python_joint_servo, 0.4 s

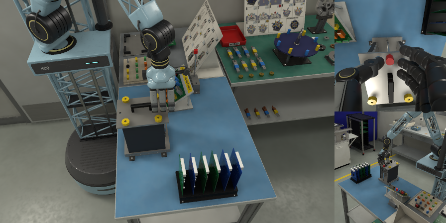R joints -58 25 -10 117 3 36 53, 448 430 244, 6 0 -100, 99 -10 6, 28, tips 0 -25 175, 30 27 178, 0 27 178, -30 27 178. Torso joints 629. Base. Camera 1102 378 928, -66 7 -75, 14 99 -4
arm.servo_j([-1.010, 0.434, -0.179, 2.043, 0.044, 0.632, 0.917])
arm.gripper.move(0.028)
arm.move_thumb(0.000, -0.025, 0.175)
arm.move_index(0.030, 0.027, 0.178)
arm.move_middle(0.000, 0.027, 0.178)
arm.move_ring(-0.030, 0.027, 0.178)
torso.move(0.629)
base.move(0.000, 0.000, 0.000)

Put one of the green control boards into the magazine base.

arm.servo_j([-1.021, 0.435, -0.266, 1.882, 0.088, 0.815, 1.167])
arm.gripper.move(0.017)
arm.move_thumb(0.000, -0.021, 0.175)
arm.move_index(0.030, 0.021, 0.178)
arm.move_middle(0.000, 0.018, 0.178)
arm.move_ring(-0.030, 0.021, 0.178)
